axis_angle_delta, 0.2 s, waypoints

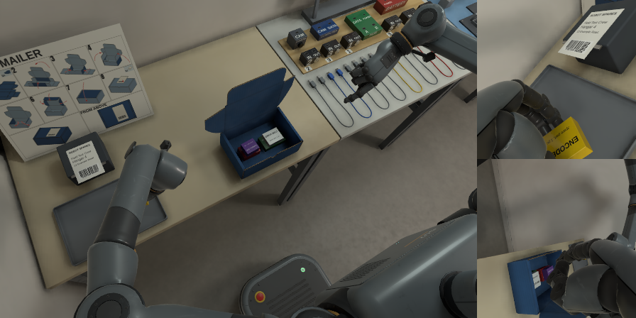R 535 -303 1085, 44 24 -87, -49 87 0, 0, tips 35 77 94, 30 110 120, 6 40 65, -13 37 59. L 561 369 922, -1 0 -100, -32 -95 0, 36, tips 16 -20 123, 26 -73 125, 6 -73 124, -14 -42 56. Base. Camera 213 315 1791, 34 -26 -90, -49 -87 7

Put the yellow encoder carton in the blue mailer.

right position: 0.1 0.0 0.0; thumb: 0.0 0.0 0.0; index: 0.0 0.0 0.0; middle: 0.0 0.0 0.0; ring: 0.0 0.0 0.0
left position: 0.0 0.0 -0.1; rotation: 0.15 0.99 -0.04 0.1; gripper: 2.2; thumb: 0.2 -1.9 -0.4; index: -0.1 1.1 -0.3; middle: 0.0 1.0 -0.3; ring: 0.0 0.0 0.0
base: 0.0 0.0 0.0
